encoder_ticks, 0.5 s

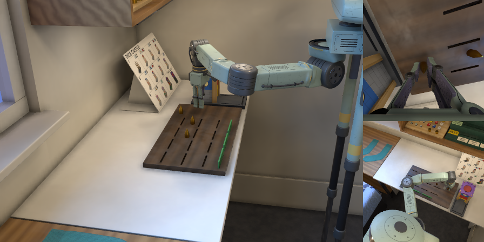R joints -43 94 86 104 85 93 135, 715 -81 62, 0 0 -100, 28 96 0, 17. Torso joints 619. Base. Camera 410 1566 770, 21 -88 -43, -98 -22 -3
1560,3122,3027,3234,3013,3102,3582,17,619,0,0,2048

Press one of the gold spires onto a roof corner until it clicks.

1627,3219,2927,3113,2912,3201,3670,0,619,0,0,2048
